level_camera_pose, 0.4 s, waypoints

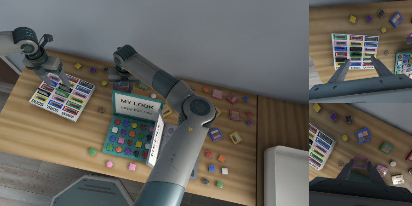R -85 898 419, -11 99 -7, 99 11 9, 55. L -365 850 423, 9 99 -11, 98 -11 -17, 82. Camera 978, 7 93 37, 100 -7 0
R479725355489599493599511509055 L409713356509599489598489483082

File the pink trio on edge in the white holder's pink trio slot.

R480713357486599506590511542044 L416701357520595477598481507082
